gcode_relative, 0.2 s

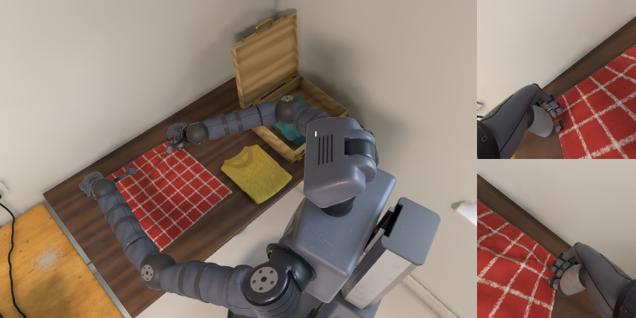R 665 -163 16, 9 -2 -100, 96 -27 9, 6, tips 15 32 124, 21 55 125, 4 52 125, -12 59 121, -28 58 109. L 756 133 17, 8 -3 -100, -96 27 -9, 11, tips 15 -29 125, 21 -54 126, 4 -55 126, -13 -51 121, -28 -57 110. Base. Camera 14 508 1266, 28 -49 -82, -84 -54 4

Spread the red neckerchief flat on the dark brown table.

T1 G91 G1 X2.3 Y-0.4 Z0.2 A-0.6 B-1.9 C0.1 S0.0
T1 M100 (thumb) 0.0 0.9 0.4
T1 M100 (index) 0.0 -2.7 0.0
T1 M100 (middle) 0.0 -1.2 0.2
T1 M100 (ring) 0.0 -2.4 0.0
T1 M100 (little) -0.1 -3.1 0.0
T2 G91 G1 X2.0 Y-0.6 Z0.3 A-0.4 B-2.0 C0.0 S0.0
T2 M100 (thumb) -0.5 -3.7 0.1
T2 M100 (index) 0.0 3.8 -0.3
T2 M100 (middle) 0.0 3.8 0.1
T2 M100 (ring) 0.0 1.4 0.1
T2 M100 (little) -0.6 3.7 0.1
